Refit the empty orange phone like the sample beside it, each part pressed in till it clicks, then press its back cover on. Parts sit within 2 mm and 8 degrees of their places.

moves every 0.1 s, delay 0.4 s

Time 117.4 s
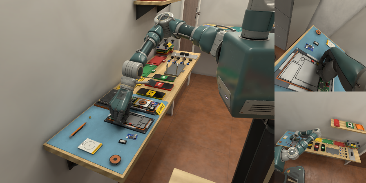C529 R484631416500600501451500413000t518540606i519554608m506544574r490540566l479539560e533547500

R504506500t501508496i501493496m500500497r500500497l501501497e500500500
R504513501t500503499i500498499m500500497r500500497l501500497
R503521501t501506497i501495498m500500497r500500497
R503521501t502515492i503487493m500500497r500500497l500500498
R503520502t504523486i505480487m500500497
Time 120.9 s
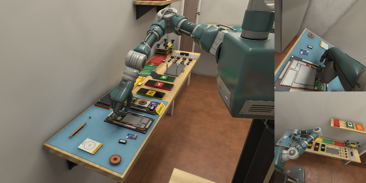C529 R484620416500600500439500421004t517533606i518561608m506543574r490540566l479539560e536542501

R502523498500502499500
R502528498t500501500
R501524499
R501516499
R501509499
Re498499498
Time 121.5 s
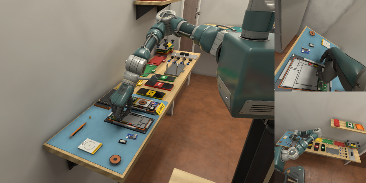C529 R484625416501600500438500421003t517534607i518560608m506543574r490540566l479539560e535544501

hold
hold
Rt500501500i500498500
Rt500503500i500496500
hold
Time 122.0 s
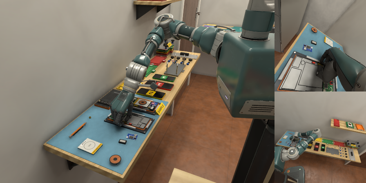C529 R485632415501600500438500422002t517535606i519560608m506543574r490540566l479539560e533548500

Rt500503500i500497501
Ri500499501
Rt500499499i500500499
Rt501502498i501498498m500500498r500500498l500501498
Rt501504497i501496497m500500497r500500497l501500497
